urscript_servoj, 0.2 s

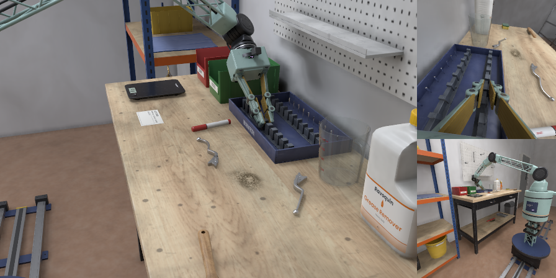R joints 76 64 64 128 -70 124, 25 -1005 419, -74 -10 -66, -13 99 -1, 16. Torso joints 144. Base. Camera -1220 -653 970, 89 -12 -43, -15 -99 -2
servoj([1.3232, 1.1091, 1.1242, 2.2281, -1.2188, 2.1685])
rq_move(232)
set_torso([0.144])
set_base([0.000, 0.000, 0.0000])

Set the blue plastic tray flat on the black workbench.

servoj([1.3242, 1.1133, 1.1181, 2.2383, -1.2190, 2.1575])
rq_move(194)
set_base([0.000, 0.000, 0.0005])
